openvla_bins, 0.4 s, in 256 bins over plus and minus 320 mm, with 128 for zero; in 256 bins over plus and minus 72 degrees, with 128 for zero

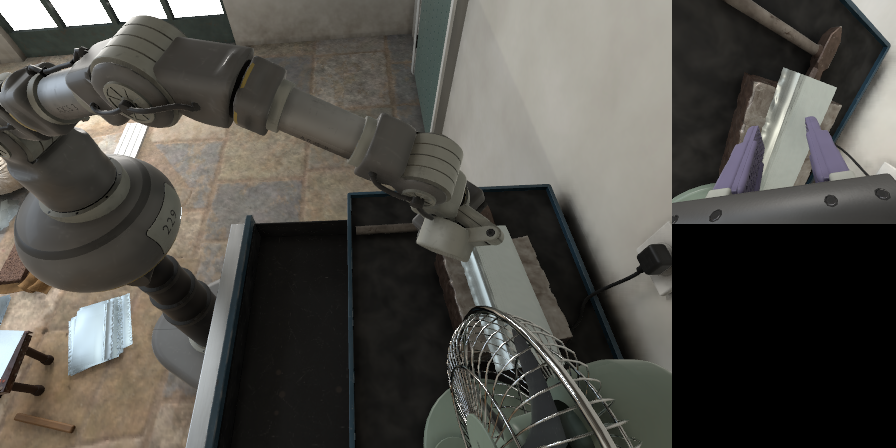R 209 21 619, 45 38 81, 69 -72 -4, 44. Camera 1647, -8 -57 -82

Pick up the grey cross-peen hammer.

121 112 147 107 88 97 120
